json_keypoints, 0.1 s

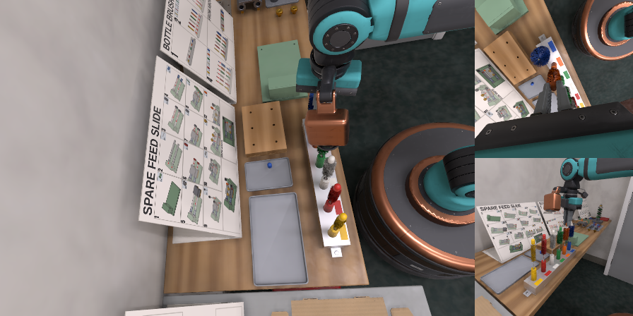R 512 -176 212, 1 0 -100, -87 50 -1, 12. Camera 709 144 731, 3 -46 -89, -94 29 -18
{"arm": {"points": [511.2, -175.8, 331.6, 526.2, -183.7, 211.7, 498.7, -167.8, 211.4]}}

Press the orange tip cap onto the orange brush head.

{"arm": {"points": [513.8, -174.8, 325.4, 523.7, -179.8, 205.5, 506.4, -169.8, 205.3]}}
